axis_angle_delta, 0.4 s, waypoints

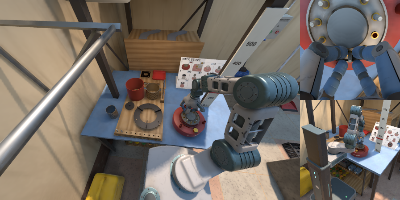R 460 -56 128, 0 0 -100, 28 96 0, 18, tips 0 -18 158, 19 0 157, 0 19 158, -19 0 158. Base. Head 7 53. Camera 14 172 792, 60 7 -79, 12 -99 0

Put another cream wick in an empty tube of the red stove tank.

position: -0.1 0.3 2.2; rotation: 0.17 -0.97 -0.16 0.1; gripper: 1.8; thumb: 0.0 0.0 0.0; index: 0.1 0.0 0.0; middle: 0.0 0.0 0.0; ring: 0.0 0.0 0.0
base: 0.0 0.0 0.0
